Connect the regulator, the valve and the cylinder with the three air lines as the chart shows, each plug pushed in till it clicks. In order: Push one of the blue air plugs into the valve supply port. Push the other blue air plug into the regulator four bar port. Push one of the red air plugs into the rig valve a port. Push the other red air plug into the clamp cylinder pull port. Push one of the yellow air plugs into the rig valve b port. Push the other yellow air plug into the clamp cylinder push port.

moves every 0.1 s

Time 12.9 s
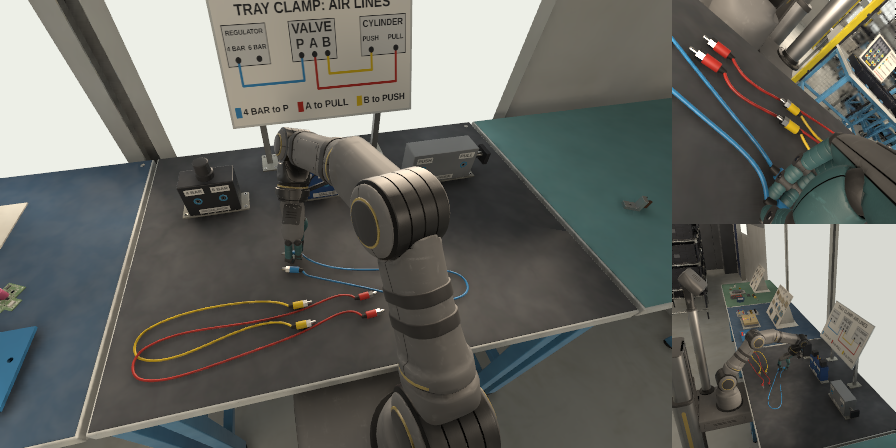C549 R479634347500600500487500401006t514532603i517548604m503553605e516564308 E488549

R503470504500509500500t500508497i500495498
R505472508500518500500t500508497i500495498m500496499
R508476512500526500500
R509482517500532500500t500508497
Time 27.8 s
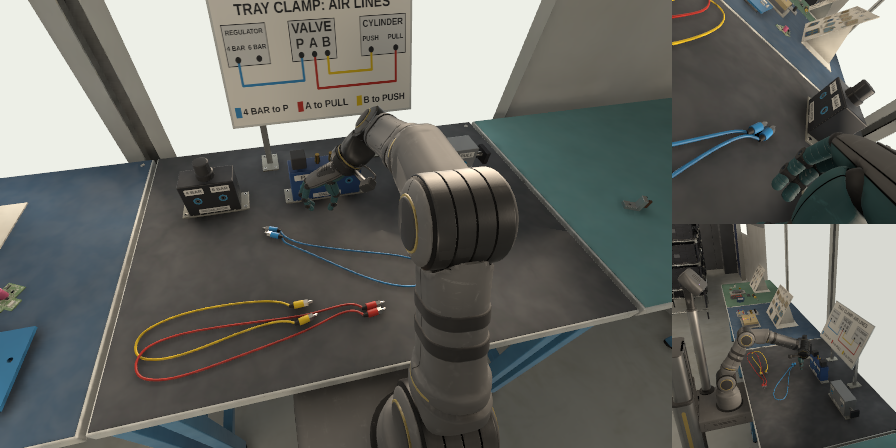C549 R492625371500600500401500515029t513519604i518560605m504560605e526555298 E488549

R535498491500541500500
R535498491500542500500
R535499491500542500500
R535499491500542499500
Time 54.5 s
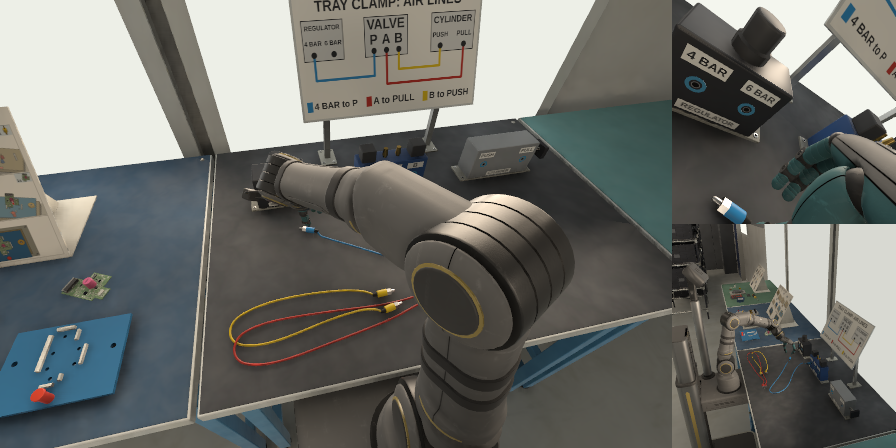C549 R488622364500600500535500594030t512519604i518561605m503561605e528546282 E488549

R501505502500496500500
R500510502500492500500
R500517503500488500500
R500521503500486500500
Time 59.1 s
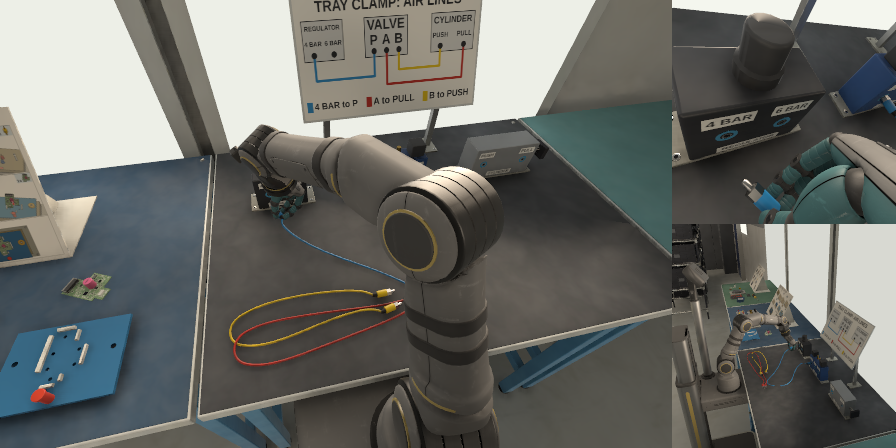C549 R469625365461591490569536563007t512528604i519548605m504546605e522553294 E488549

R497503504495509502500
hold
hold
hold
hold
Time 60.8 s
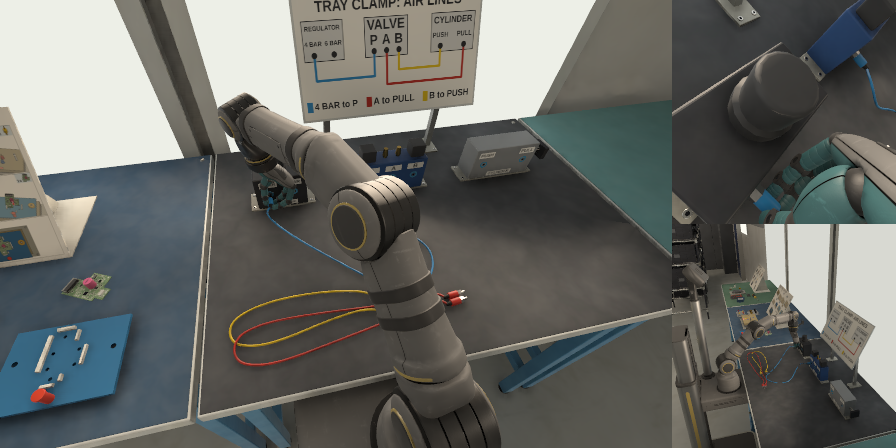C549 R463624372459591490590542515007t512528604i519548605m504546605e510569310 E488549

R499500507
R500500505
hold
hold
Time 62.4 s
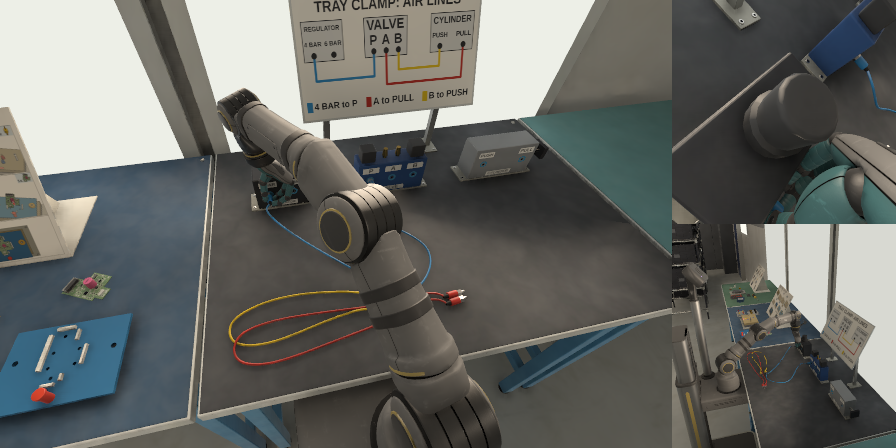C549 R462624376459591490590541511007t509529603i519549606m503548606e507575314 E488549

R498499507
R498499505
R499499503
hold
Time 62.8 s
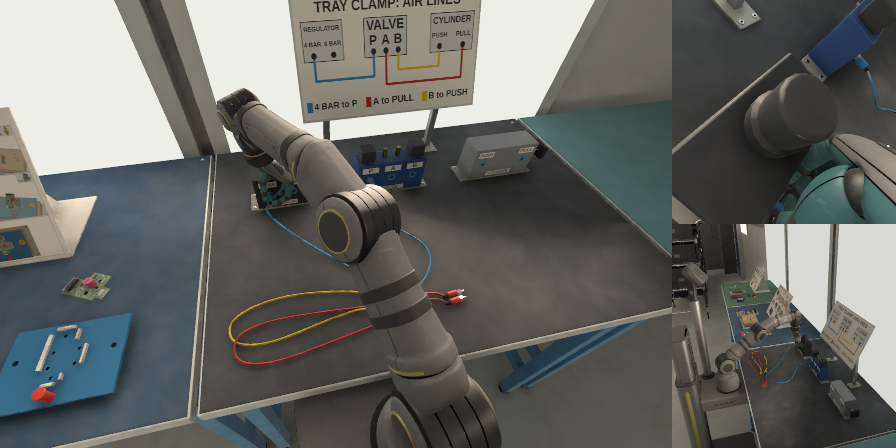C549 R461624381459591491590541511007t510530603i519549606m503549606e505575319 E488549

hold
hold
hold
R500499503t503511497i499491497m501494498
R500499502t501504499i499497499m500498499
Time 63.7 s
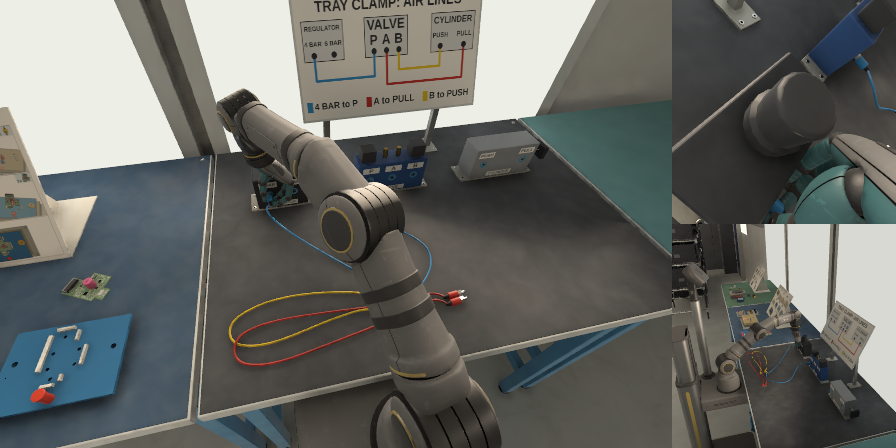C549 R462624375459591491590542511011t509528604i518552606m503551606e507573313 E488549

R506490496t501494500i500506499m500507499
R511482490500501500500t502491500i500509499m501512498
R515479477499505496500t502493501m501509499
R516482464497509493500t502496501i499504500m500504500
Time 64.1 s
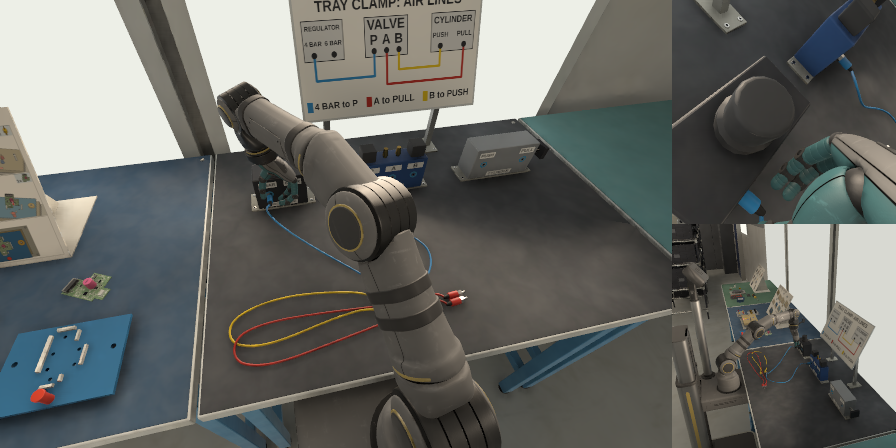C549 R465619371460591492591540509029t511520604i518560605m504561605e510569310 E488549

R524488454496516489500
R534494450494521487500t501499500m500499500e518471474
R549498454494524487500e523472474
R560501460493526489500
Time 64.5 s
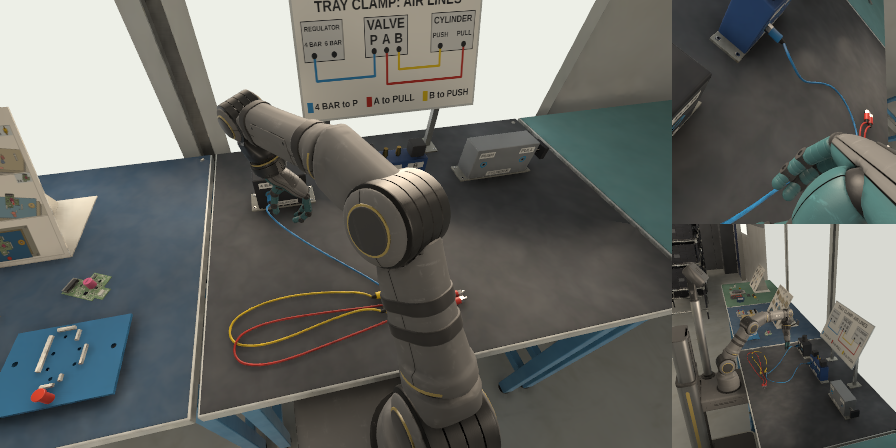C549 R476617356471595495595528487030t512519604i518561605m503561605e515560302 E488549

R567503465494527490500
R569504467494528490500
R570504467494528490500i500499500
R570504468494528491500
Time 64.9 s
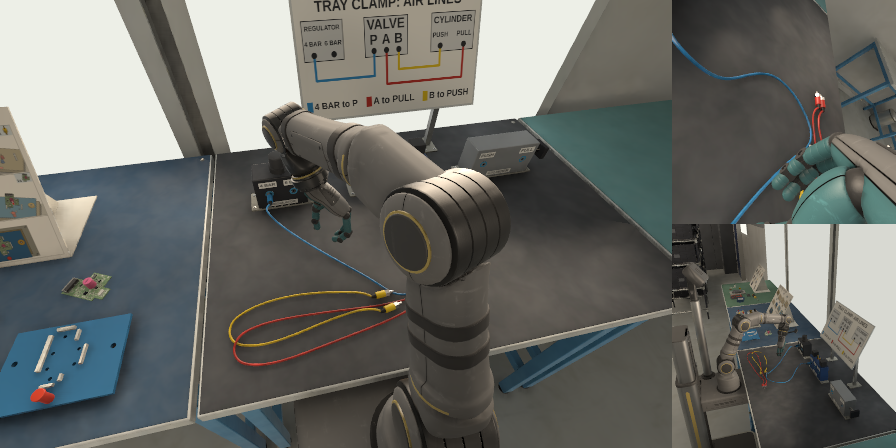C549 R498619346479598496589517457030t512518604i517560605m504561605e523552292 E488549

R570504468495528491500
R570504468496528491500
R570504468497528491500
R571504468498528492500
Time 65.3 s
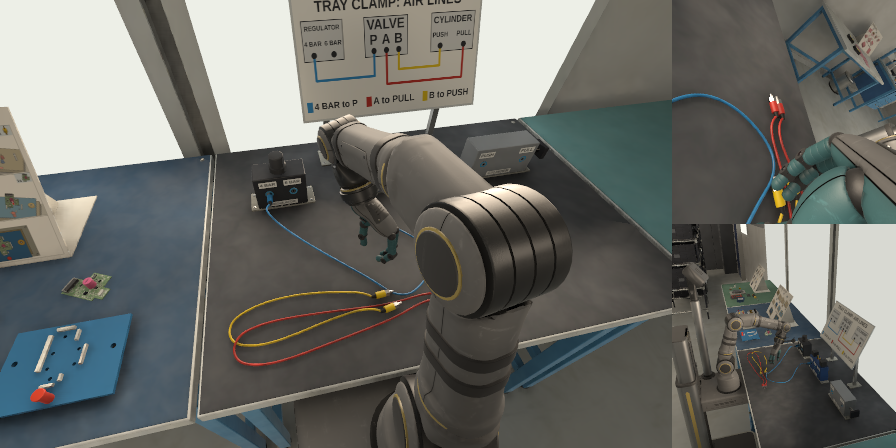C549 R520620336487599498573508432030t512518604i517560605m504561605e528548283 E488549

R571505468498528492500
R570505468498528492500
R565504470499526492500
R559504473499524493500
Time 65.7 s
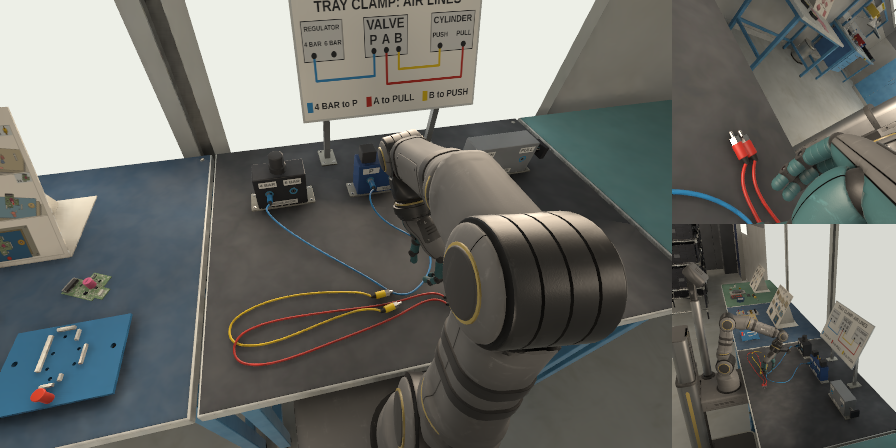C549 R541621326495600499550502414030t512518604i517560605m504561605e531546275 E488549

R546503479500518494500
R532502486500513496500
R521501491500508497500
R515500494500506498500
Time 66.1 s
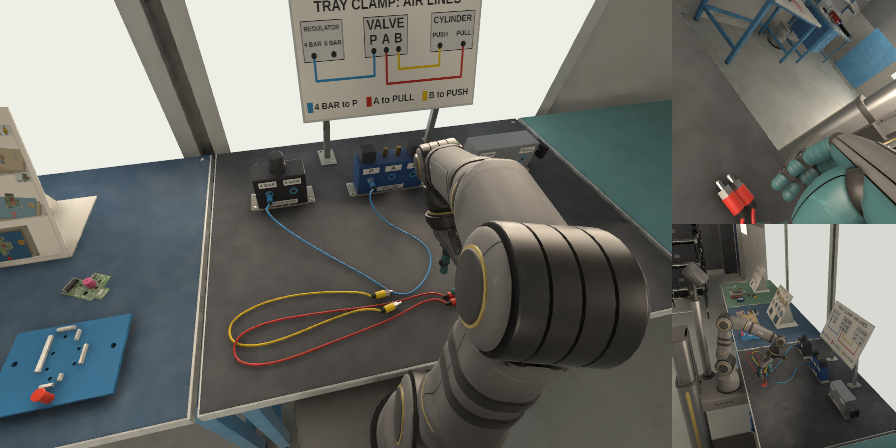C549 R552622321499600500537500407030t512518604i517560605m504561605e532546273 E488549

hold
R505500498
hold
hold
hold
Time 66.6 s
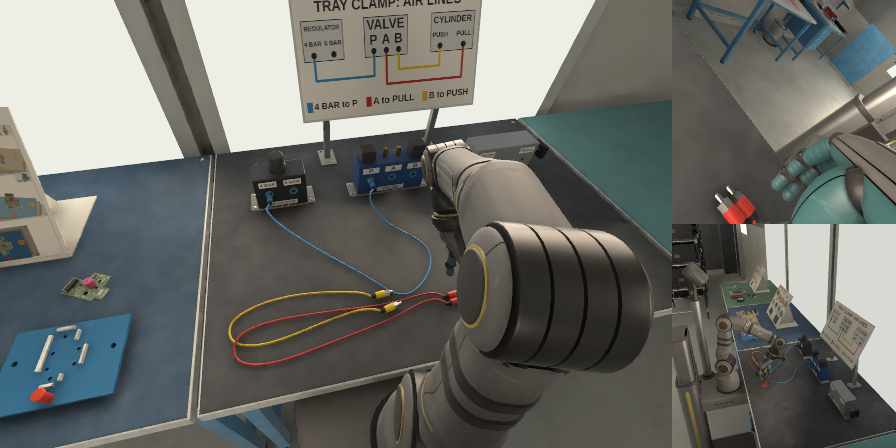C549 R554622320500600500535500406030t512518604i517560605m504561605e533546272 E488549

R510507507500502500500
R521515513500505500500
R532523519500507499500
R535527521500507499500
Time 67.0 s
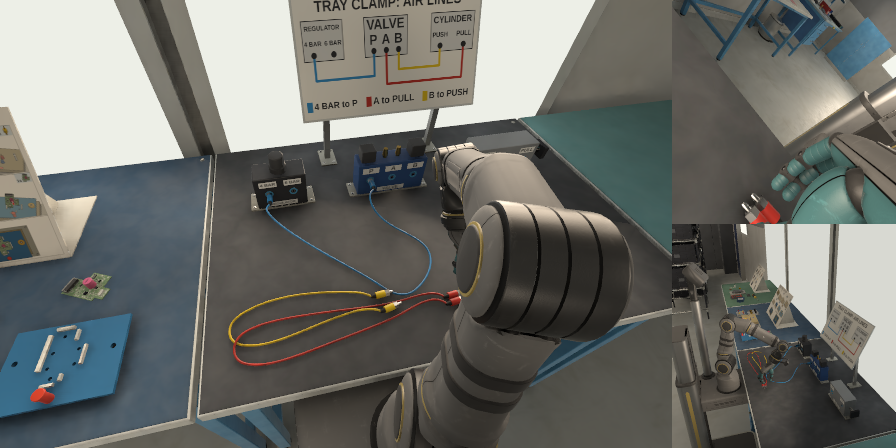C549 R560627324500600500530500405030t512518604i517560605m504561605e534547278 E488549

R527526516500505499500
R516524510500503500500
R504517504
R497510500
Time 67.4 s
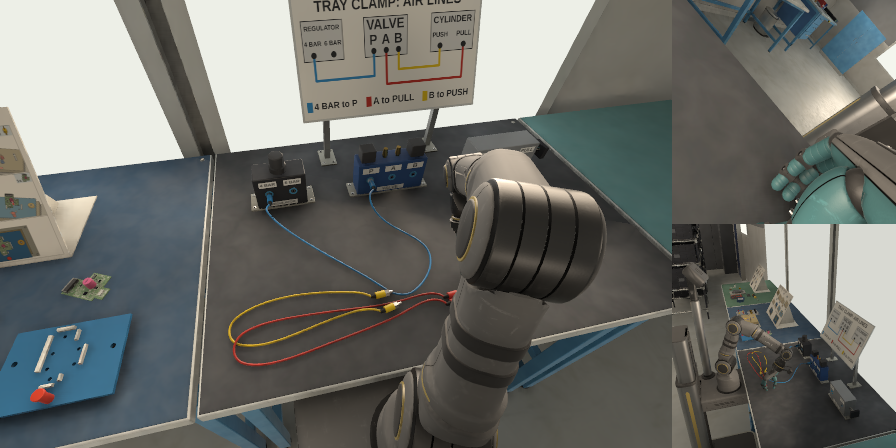C549 R565636331500600500526500403030t512518604i517560605m504561605e537551291 E488549

R493505498
R492502496
R493501494
R495500491
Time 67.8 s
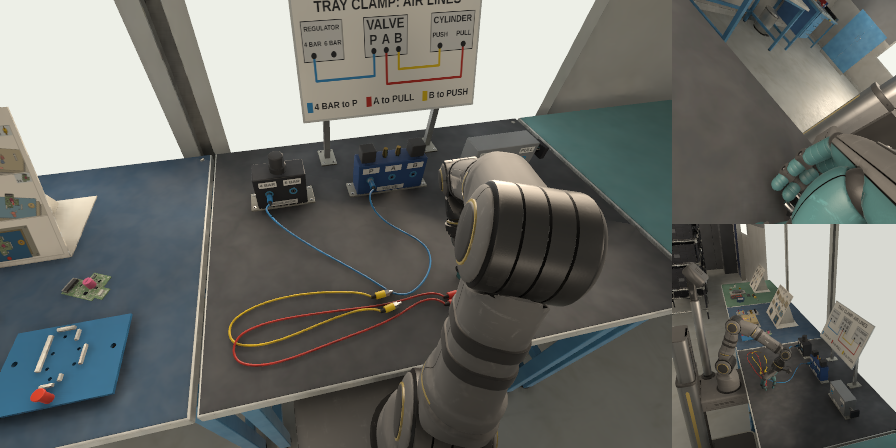C549 R563635326500600500526500404030t513518604i517560605m504561605e536549285 E488549

R495500490
R494500490
R491500492
R488500493
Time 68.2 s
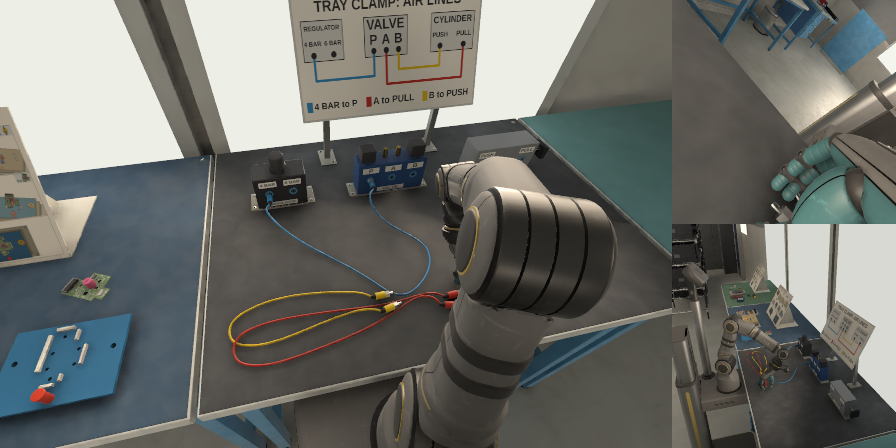C549 R561635323500600500526500404030t513518604i517560605m504561605e535548282 E488549

R486500495
R485500495
R485500496
R486500496
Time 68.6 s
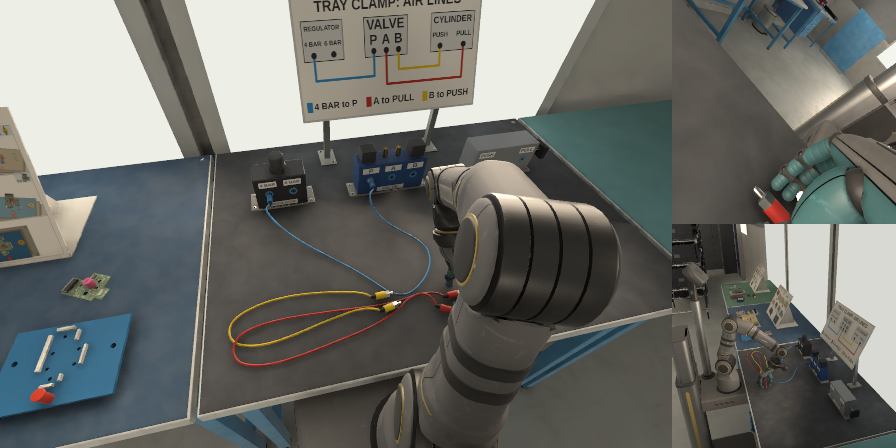C549 R556635321500600500526500404030t513518604i517560605m504561605e534547280 E488549

R490500497t500501500
hold
hold
hold
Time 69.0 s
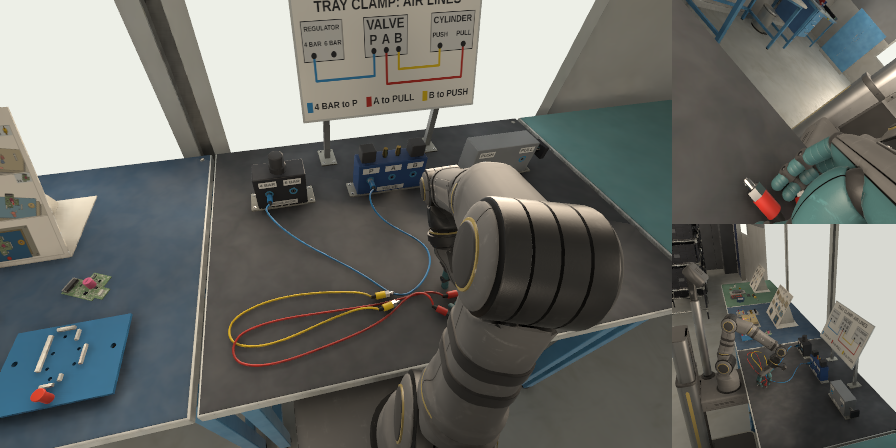C549 R554635320500600500526500404029t513519604i517560605m504561605e534547279 E488549

hold
hold
hold
hold
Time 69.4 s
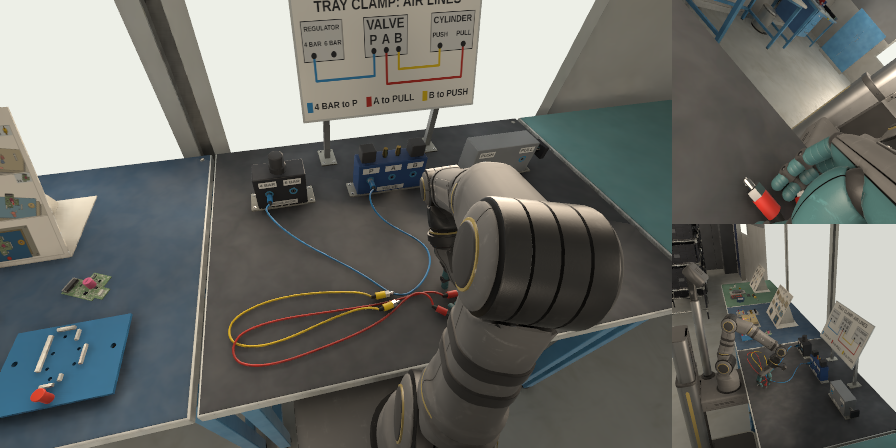C549 R554635320500600500526500404029t513519604i517560605m504561605e534547279 E488549

hold
hold
Rt500499500
hold
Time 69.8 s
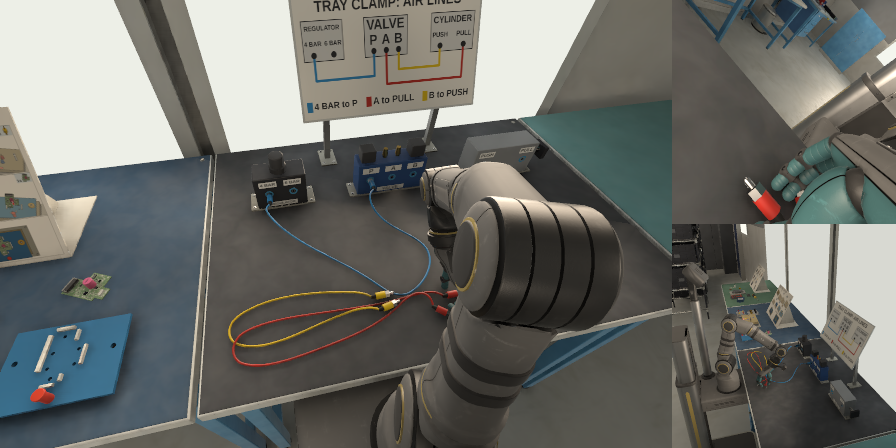C549 R554635320500600500526500404029t513519604i517560605m504561605e534547279 E488549

hold
Rt500502500i500498500m500498500
Rt500505500i500495500m500495500
hold
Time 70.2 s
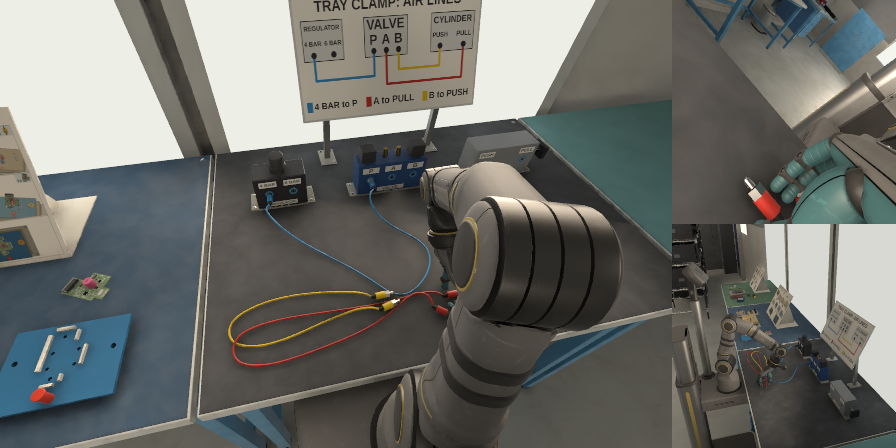C549 R554635320500600500526500404024t513521604i517557605m504558605e534547279 E488549

Rt500505500i500495500m500495500
Rt500504500i500495500m500495500
Rt500504500i500495500m500495500
Rt500504500i500495500m500495500
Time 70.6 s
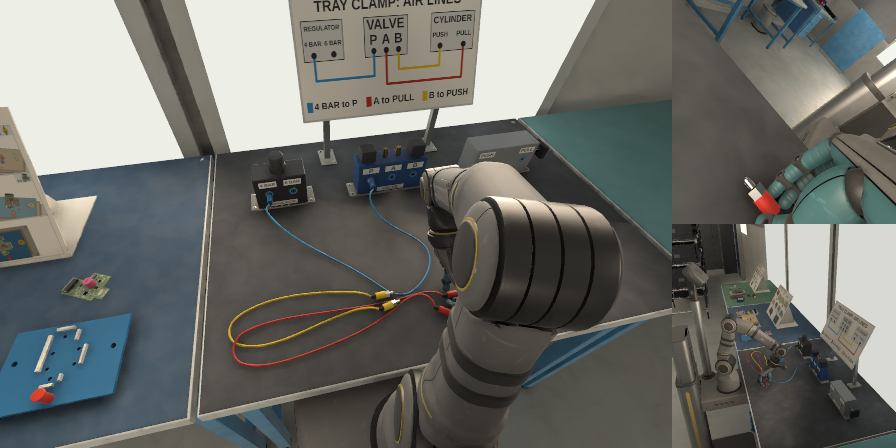C549 R554635320500600500526500404014t513525605i517551605m504552605e534547279 E488549

Rt500505500i500495500m500495500
Rt500505500i500494500m500495500
Rt500500499i500499500m500495500
Rt500499499i500500499m500495500
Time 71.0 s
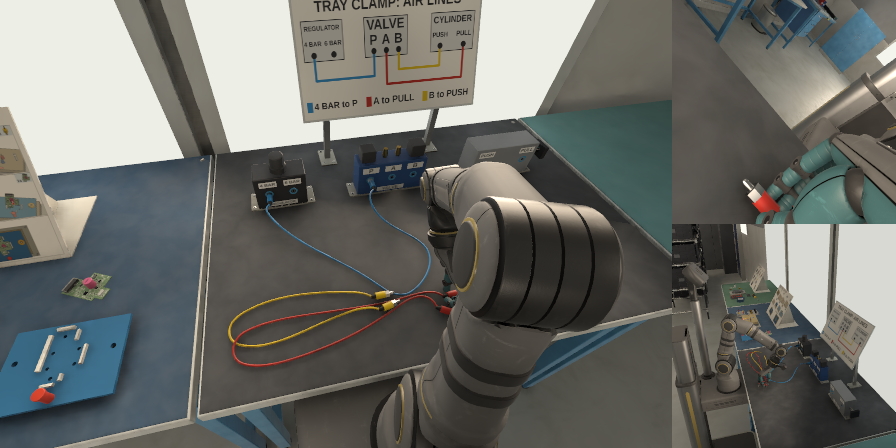C549 R554635320500600500526500404010t513526605i518549606m504546606e534547279 E488549

Rt500505499i500495499m500499500
Rt501513497i500491497m500499498
Rt501519495i499488496m500498498
Rt502520493i499487495m500495497
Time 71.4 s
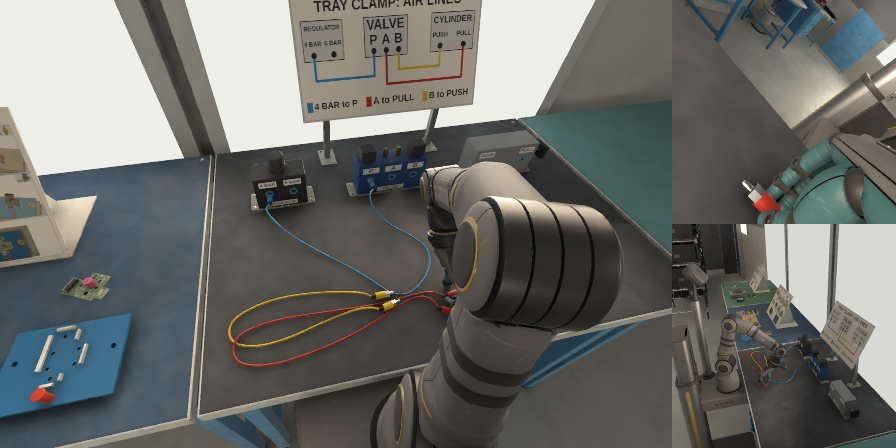C549 R554635320500600500526500404007t512528605i518548606m503546605e534547279 E488549

Rt502518494
R500499500
R500491500
R500481501
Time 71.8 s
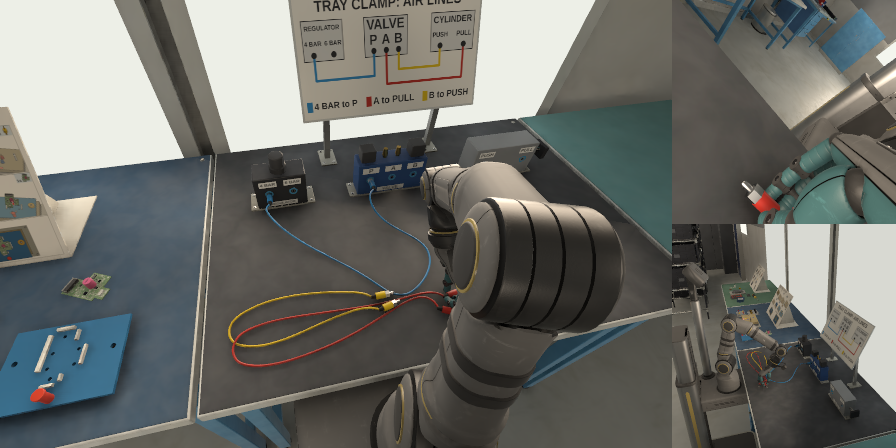C549 R554633320500600500526500404007t512528605i518547606m503546605e534547279 E488549

R499474506500495500500
R498474512500488500500
R496479521500478500500
R494485529499470500500
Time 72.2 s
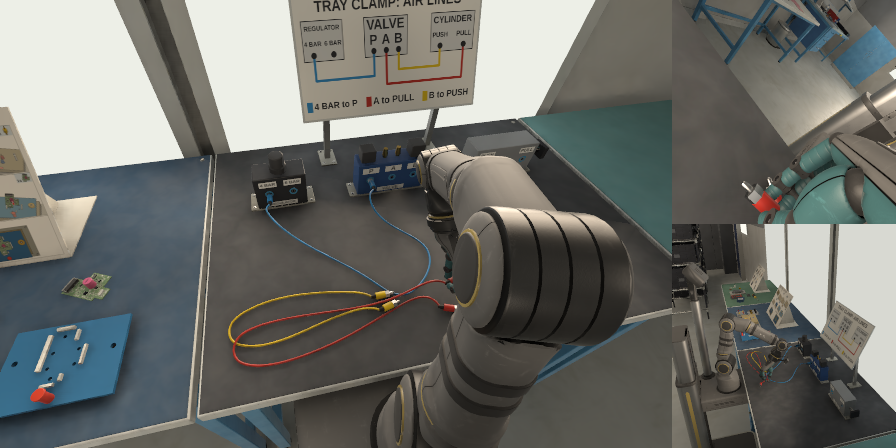C549 R553626324500600500540500408007t512528605i518547606m503546605e533546276 E488549

R492490535499464500500
R491492538499461500500
R491492539500459500500
R491492539500459500500
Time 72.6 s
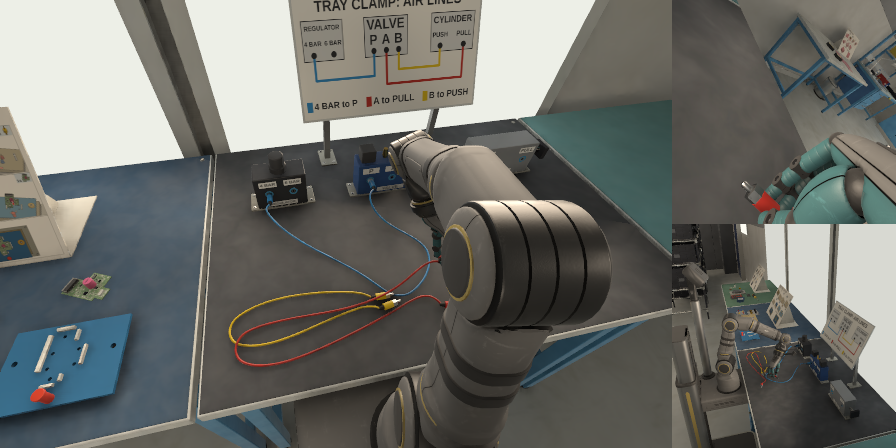C549 R551623336500600499574499433007t512528605i518547606m503546605e532547279 E488549

R491492539500459500500
R491492539500459500500
R491494540500459500500
R491495540500460500500
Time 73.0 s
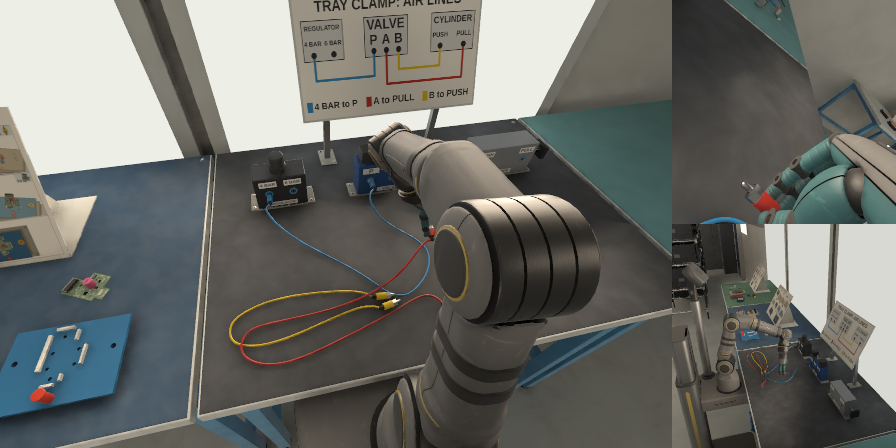C549 R548621348500600499596499472007t512528605i518547606m503546605e531547280 E488549

R491498541500462500500
R491500541500464501500
R491503542500465501500
R491505542500466501500
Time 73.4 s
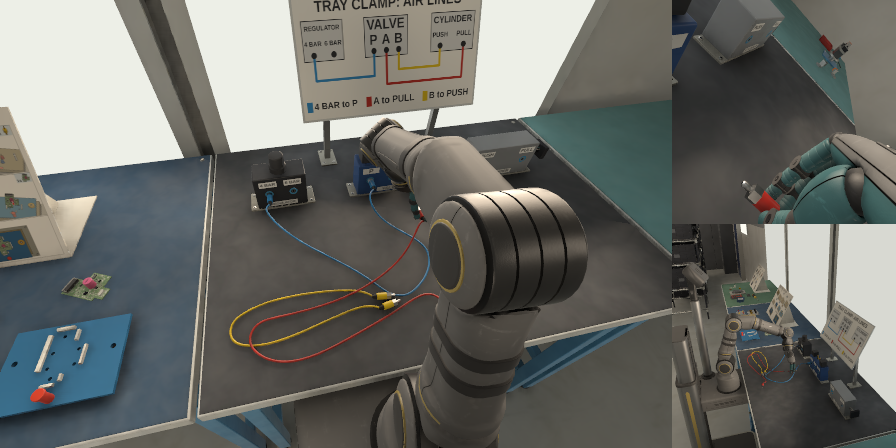C549 R545621361500600498599500512007t512528605i518547606m503546605e530548283 E488549

R491506542501467501500
R491506542501467501500
R492506538501470501500
R493505534500474500500
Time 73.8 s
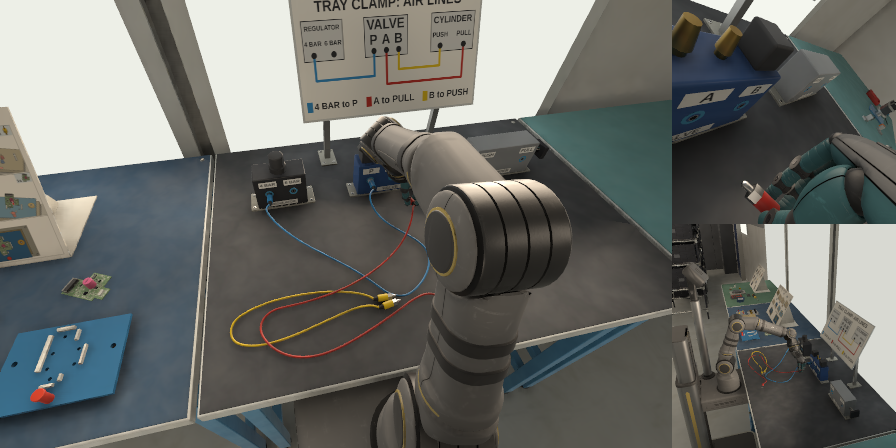C549 R542623374500600498589501545007t512528605i518547606m503546605e531549287 E488549

R495504526500480500500
R497503518500486500500
R499501510501492501500
hold
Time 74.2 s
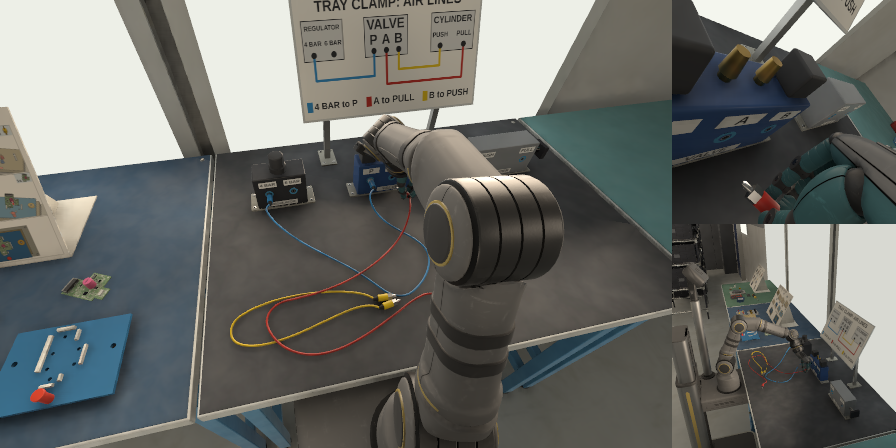C549 R541624380501600498581501559007t512528605i518547606m503546605e531550290 E488549

hold
hold
hold
hold
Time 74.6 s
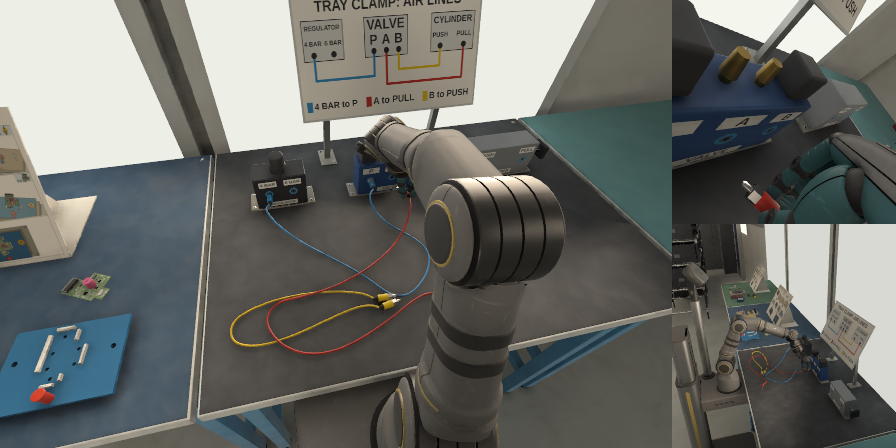C549 R541624380500600499581501559007t512528605i518547606m503546605e531550289 E488549

hold
R499500502500504500500e503502506
R497500504500509500500
R495500507500515499500
R493500509500520499500
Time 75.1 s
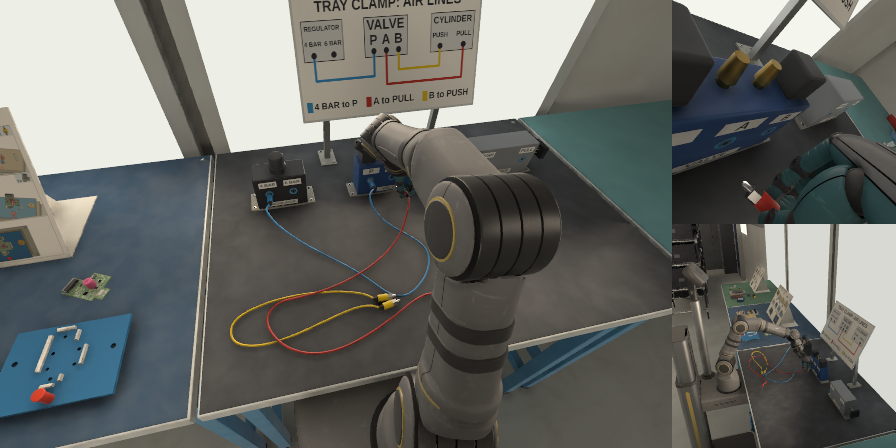C549 R540624381500600499585501553007t512528605i518547606m503546605e532551292 E488549

R491500509499523499500
R491500510499525499500
R492500510499525499500
R492500510500524499500
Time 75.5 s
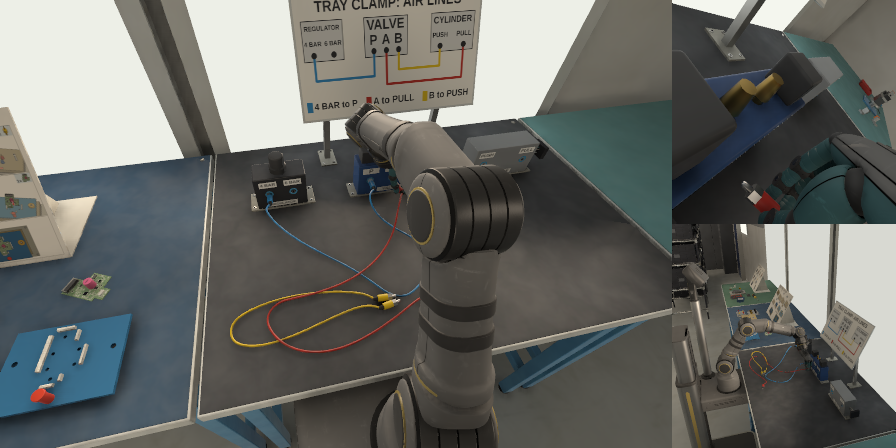C549 R537624384501600498596500529007t512528605i518547606m503546605e529556301 E488549

R493500510500518500500
R495500510500511500500
R496500511500505500500
R498500511
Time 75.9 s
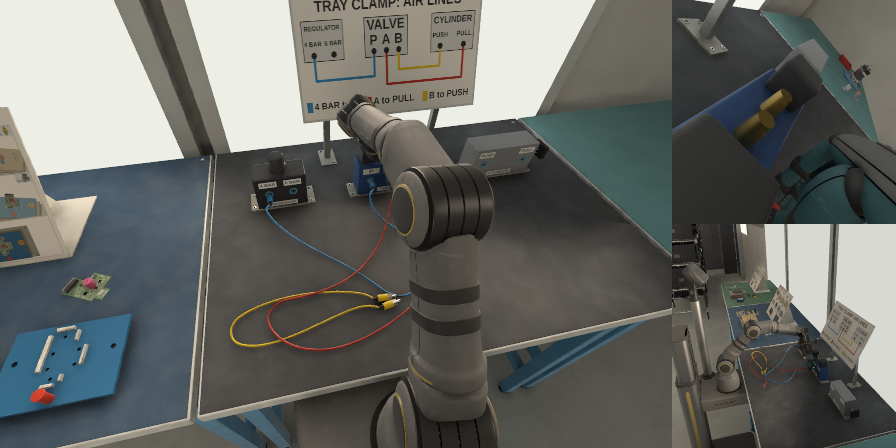C549 R535624387501600497599500513007t512528605i518547606m503546605e527561307 E488549

hold
hold
hold
R499500503
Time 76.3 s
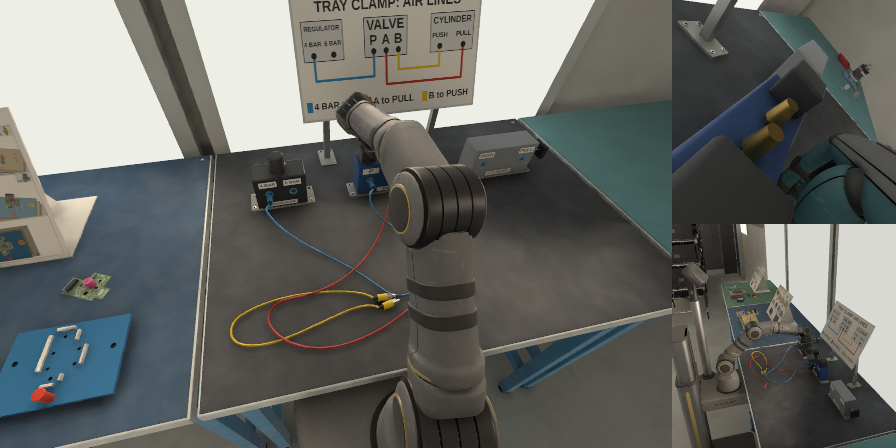C549 R535624389501600497599500512007t511528605i518548606m503546605e527563309 E488549

hold
hold
hold
R498500503501501500500
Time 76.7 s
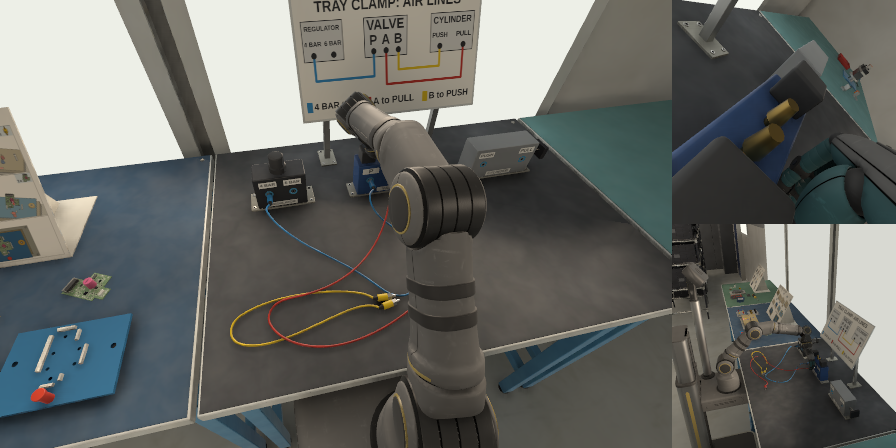C549 R535624389501600497599500512007t511528605i518548606m503546605e527563309 E488549

R498500503501503500500
R497500505
R497499506
R497499508
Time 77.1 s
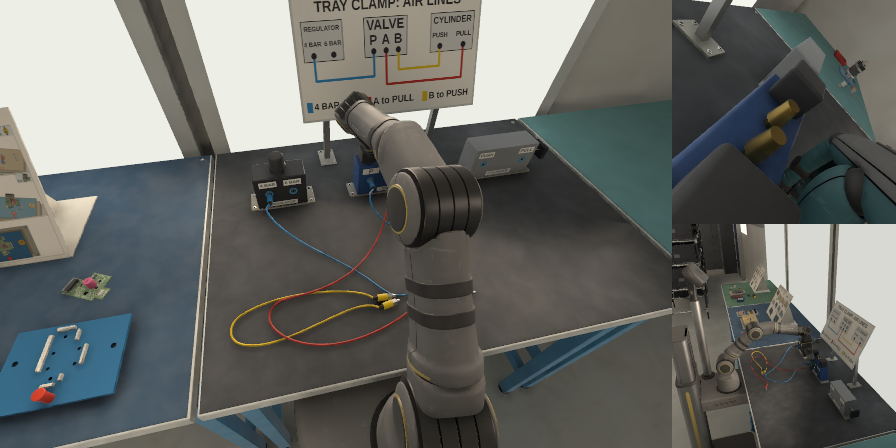C549 R535624389501600498600499509007t510528604i518548606m503547605e526564310 E488549

R497500509
R497500510
R496500511
R496500509
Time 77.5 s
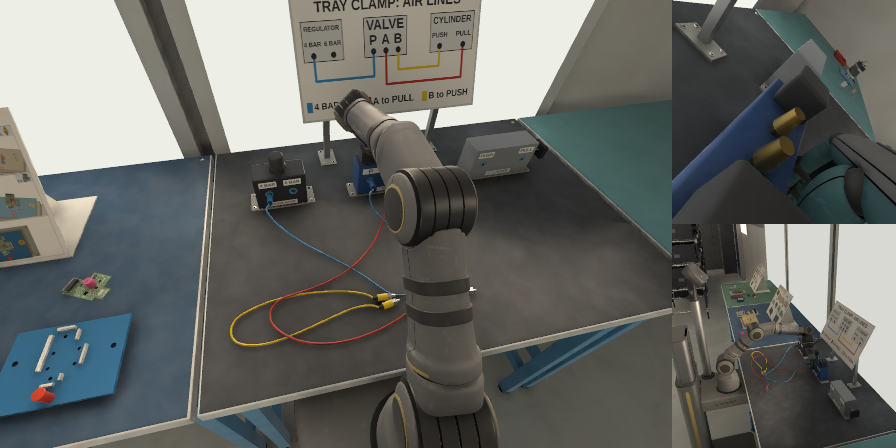C549 R535626395501600497600499509007t509529604i518548606m503548605e526567316 E488549

R495500507
R496500505t507517494i498486494m501492496
R497500503t505517494m501493497
hold
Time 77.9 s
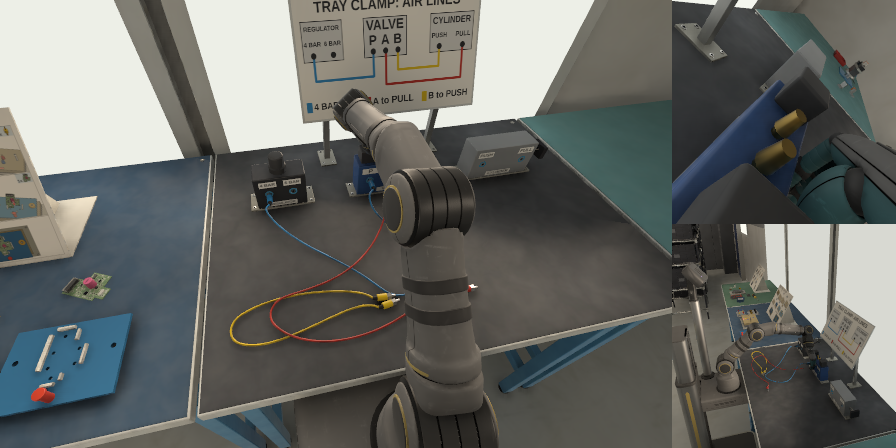C549 R538622392501600497600499509006t509530604i517548606m502548606e529564313 E488549

hold
hold
hold
hold
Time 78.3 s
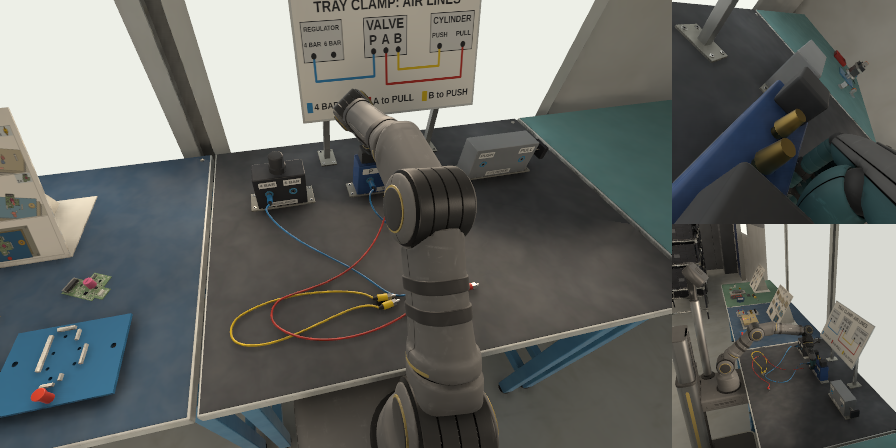C549 R535626395501600498600499509006t509530604i516549606m502548606e526567316 E488549

hold
hold
hold
hold
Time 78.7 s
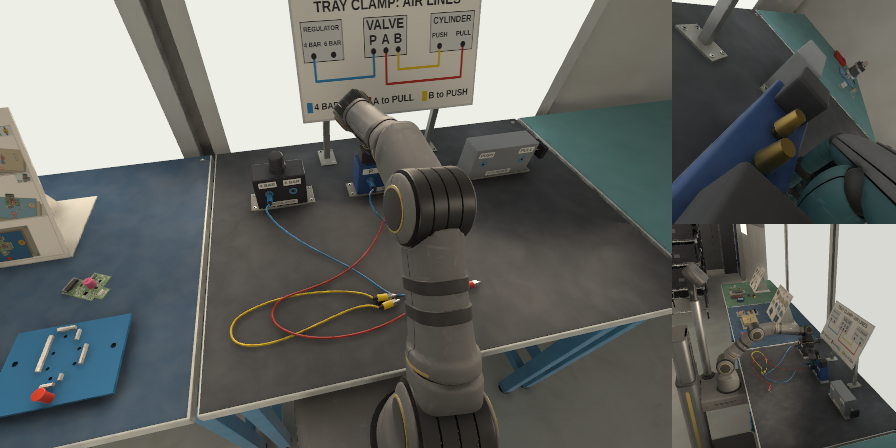C549 R535626395501600498600499509006t509530604i516549606m502548606e526567316 E488549

hold
hold
hold
hold
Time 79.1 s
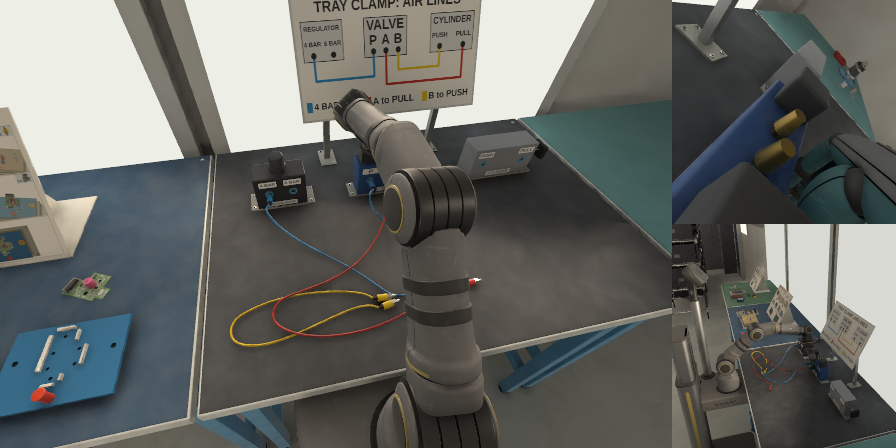C549 R535626395501600498600499509006t509530604i516549606m502548606e526567316 E488549

hold
hold
hold
hold
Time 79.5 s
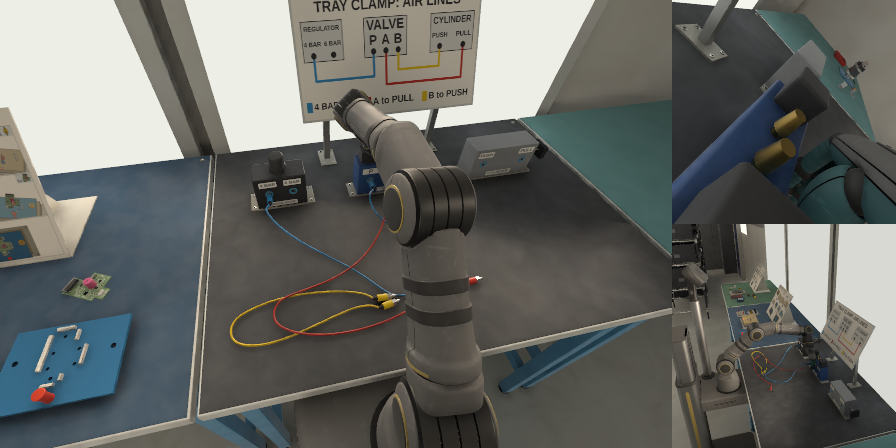C549 R535626395501600498600499509006t509530604i516549606m502548606e526567316 E488549

hold
hold
hold
hold
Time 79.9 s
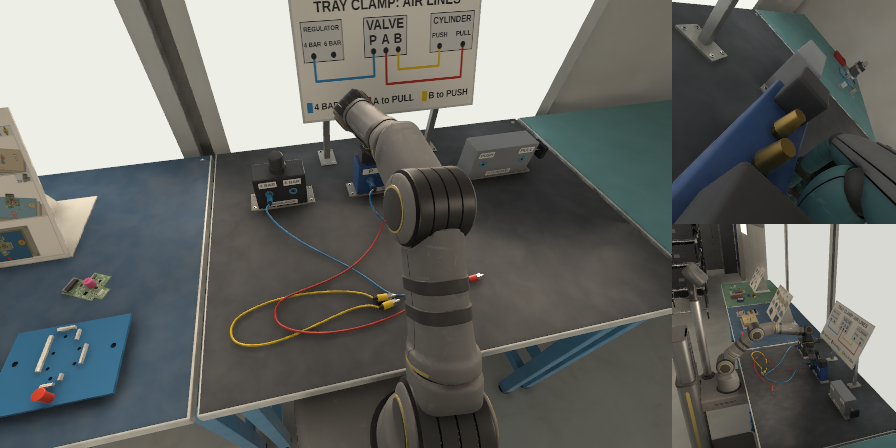C549 R535626395501600498600499509006t509530604i516549606m502548606e526567316 E488549

Rt504516494
hold
hold
hold
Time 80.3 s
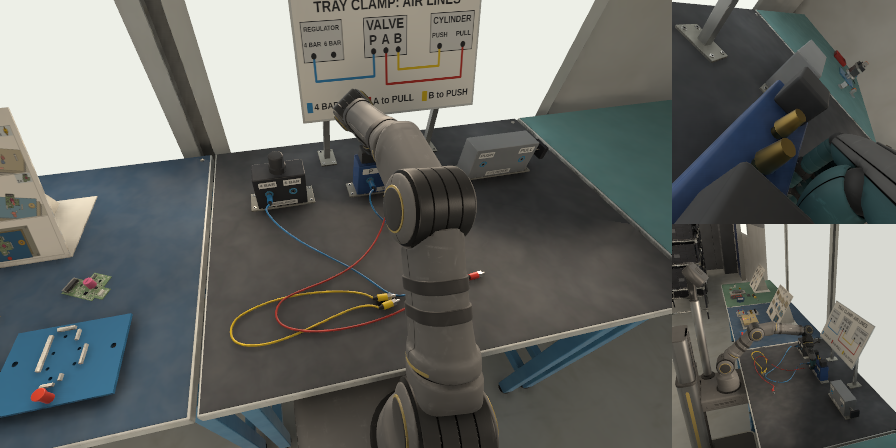C549 R535626395501600498600499509006t509530604i516549606m502548606e526567316 E488549

hold
hold
hold
hold
